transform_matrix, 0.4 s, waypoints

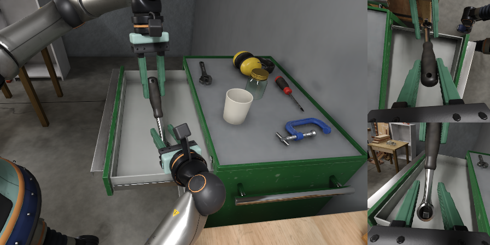R 449 176 1048, -25 94 -25, 97 26 0, 34. L 432 243 1121, 5 -26 -96, -97 -26 2, 29. Camera 423 -230 1430, 14 74 -65, 99 -13 6
right matrix: -0.063 0.966 -0.250 0.449 0.240 0.258 0.936 0.176 0.969 -0.001 -0.248 1.048; gripper: 0.034
left matrix: 0.251 -0.967 0.053 0.432 -0.931 -0.256 -0.259 0.243 0.264 0.016 -0.964 1.121; gripper: 0.029

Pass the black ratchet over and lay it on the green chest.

right matrix: -0.063 0.966 -0.251 0.451 0.239 0.259 0.936 0.167 0.969 -0.001 -0.247 1.049; gripper: 0.039
left matrix: 0.251 -0.966 0.055 0.432 -0.930 -0.257 -0.264 0.242 0.269 0.015 -0.963 1.122; gripper: 0.000
